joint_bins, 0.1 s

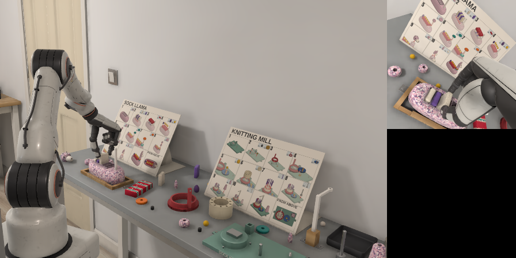R joints -27 35 85 -53 50 62, 727 252 936, -4 1 -100, 93 -38 -4, 21, tips 21 35 177, 21 93 178, 10 63 89, -15 60 80, -31 60 72. Torso joints 520. Base. Camera -669 -732 1552, 89 36 -29, 39 -92 3

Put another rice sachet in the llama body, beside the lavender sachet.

128 130 129 127 126 131 11 128 128 128 128 128 128 128 128 128 128 128 128 128 128 128 128 128 128 128
